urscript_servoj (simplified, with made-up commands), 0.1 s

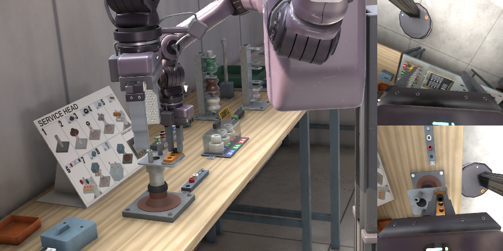R joints 90 70 -112 112 -69 -9 59, 393 -321 1005, 1 0 -100, -95 31 -1, 17. L joints 17 135 -10 117 -77 42 111, 329 440 1307, 0 0 -100, 0 100 0, 110. Torso joints 900. Base. Camera 168 1335 1590, 10 -95 -30, -99 -8 -8
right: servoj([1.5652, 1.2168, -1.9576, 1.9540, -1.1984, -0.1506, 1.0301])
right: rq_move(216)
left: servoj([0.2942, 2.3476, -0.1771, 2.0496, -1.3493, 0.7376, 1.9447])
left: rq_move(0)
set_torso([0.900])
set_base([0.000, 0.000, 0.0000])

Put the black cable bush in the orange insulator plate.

right: servoj([1.5386, 1.1989, -1.9674, 1.9254, -1.1687, -0.1568, 1.0177])
right: rq_move(255)
left: servoj([0.2784, 2.3485, -0.1653, 2.0424, -1.3476, 0.7396, 1.9483])
set_base([0.000, 0.000, 0.0002])
